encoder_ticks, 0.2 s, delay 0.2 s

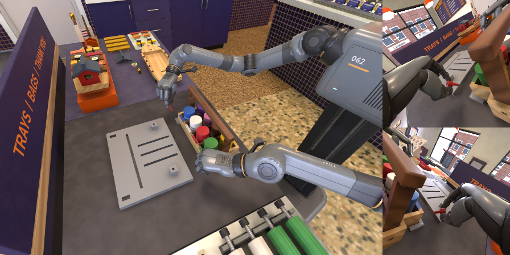R joints 11 48 22 82 88 -71 -43, 584 -501 85, 29 29 -91, 83 39 39, 3, tips 16 32 123, 25 59 125, 6 45 65, -13 43 58. L joints 62 25 -69 82 43 -27 36, 651 -163 86, 17 -38 -91, -63 67 -40, 4, tips 17 -30 123, 24 -57 124, 6 -45 65, -13 -42 58. Torso joints 646. Base. Camera 871 83 620, -40 -56 -73, -82 57 1
2168,2596,2303,2982,3044,1246,1561,3,16,32,123,25,59,125,6,45,65,-13,43,58,2759,2335,1263,2978,2540,1743,2457,4,17,-30,123,24,-57,124,6,-45,65,-13,-42,58,646,0,0,2048

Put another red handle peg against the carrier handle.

2108,2592,2341,3011,3040,1246,1749,0,18,38,122,25,52,123,6,45,65,-13,43,58,2651,2351,1345,3062,2470,1660,2619,0,18,-35,122,24,-53,122,6,-45,65,-13,-42,59,646,0,0,2048
